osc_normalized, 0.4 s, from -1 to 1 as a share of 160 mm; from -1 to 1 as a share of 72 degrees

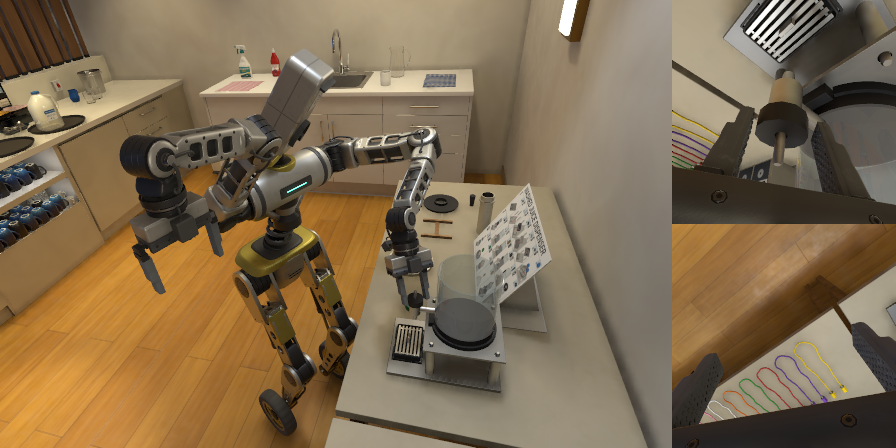R 345 -429 515, 0 0 -100, -10 100 0, 110. L 508 33 200, 39 -20 -90, 46 89 0, 50. Base. Camera 933 -606 941, -62 56 -55, 71 70 -8

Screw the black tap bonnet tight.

[0.000, 0.000, 0.000, 0.000, 0.000, 0.000, -1.00, 0.005, -0.017, -0.002, -0.001, 0.002, 0.536, 0.09, 0.000, 0.000, 0.000]
